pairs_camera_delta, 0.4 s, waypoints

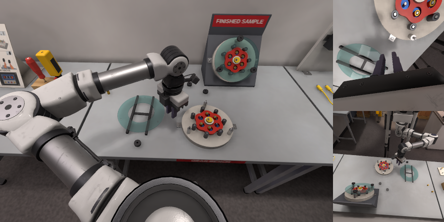R 20 6 586, 0 64 77, 64 59 -49, 20. Base. Head 3 50. Camera 548, 0 -64 -77

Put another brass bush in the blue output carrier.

position x=+0 y=+0 z=+0 | base forward=-7 left=+58 turn_left=+0.0
